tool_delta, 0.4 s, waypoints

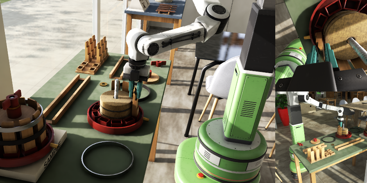R 27 557 1034, 0 100 0, -98 0 21, 20. Base. Camera 692, 3 47 88, 100 -7 0

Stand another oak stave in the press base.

R497502473500500500500 B500500500
